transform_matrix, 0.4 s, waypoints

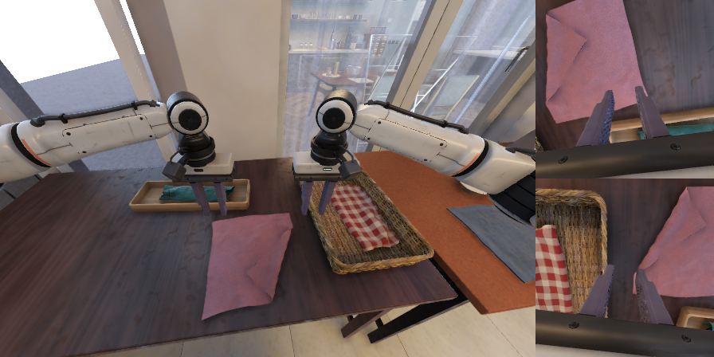R 469 -122 164, 0 0 -100, -1 100 0, 34. L 467 140 162, 0 0 -100, -1 100 0, 34. Base. Head 0 40. Camera 155 0 534, 77 0 -64, 0 -100 0
right matrix: -1.000 -0.008 0.000 0.469 -0.008 1.000 -0.003 -0.122 0.000 -0.003 -1.000 0.164; gripper: 0.034
left matrix: -1.000 -0.008 -0.003 0.467 -0.008 1.000 -0.001 0.140 0.003 -0.001 -1.000 0.162; gripper: 0.034
base: 0.000 0.000 0.000
head: -0.002 0.699

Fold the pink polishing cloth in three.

right matrix: -1.000 -0.008 0.002 0.469 -0.008 1.000 -0.002 -0.123 -0.002 -0.002 -1.000 0.164
left matrix: -1.000 -0.007 -0.004 0.467 -0.007 1.000 0.002 0.139 0.004 0.002 -1.000 0.162
base: -0.007 -0.001 0.120
head: -0.002 0.696
